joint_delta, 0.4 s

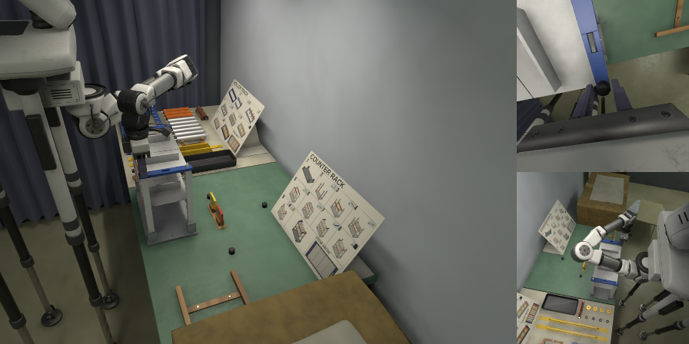R joints -13 111 67 138 60 89 -130, 367 -259 305, 0 -1 -100, 2 -100 1, 32. Torso joints 677. Base. Camera 310 -1211 908, 36 76 -55, 92 -39 6

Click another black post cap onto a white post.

R471504468462474536537512 B500500500
